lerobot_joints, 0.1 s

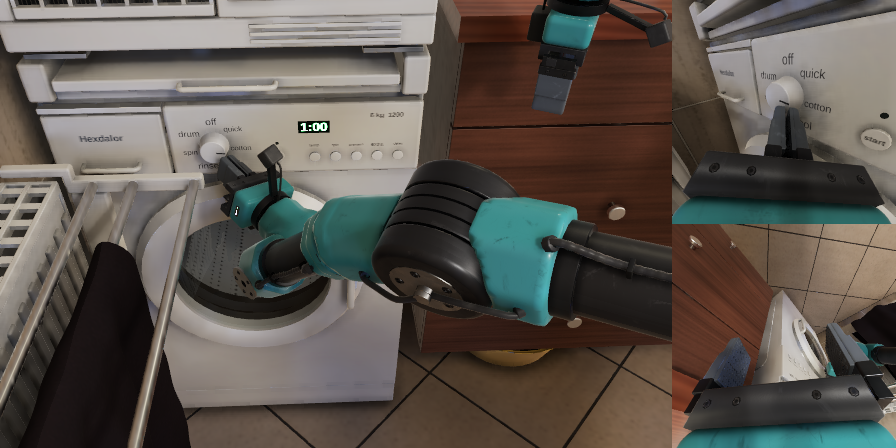R joints -18 30 126 -34 35 39, 510 -146 926, 0 0 -100, -15 99 0, 94. L joints 5 91 47 154 57 -15, 925 58 746, 95 -23 19, -19 -96 -22, 3. Camera 344 618 1309, 42 -63 -65, -83 -56 0
{"right_j1.pos": -17.7, "right_j2.pos": 30.3, "right_j3.pos": 125.8, "right_j4.pos": -34.4, "right_j5.pos": 35.2, "right_j6.pos": 39.2, "right_grip.pos": 100, "left_j1.pos": 5.1, "left_j2.pos": 91.1, "left_j3.pos": 46.7, "left_j4.pos": 154.2, "left_j5.pos": 56.9, "left_j6.pos": -15.4, "left_grip.pos": 3}

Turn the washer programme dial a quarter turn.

{"right_j1.pos": -17.7, "right_j2.pos": 30.3, "right_j3.pos": 125.8, "right_j4.pos": -34.4, "right_j5.pos": 35.2, "right_j6.pos": 39.3, "right_grip.pos": 100, "left_j1.pos": 5.6, "left_j2.pos": 89.5, "left_j3.pos": 51.8, "left_j4.pos": 154.5, "left_j5.pos": 60.2, "left_j6.pos": -16.8, "left_grip.pos": 46}
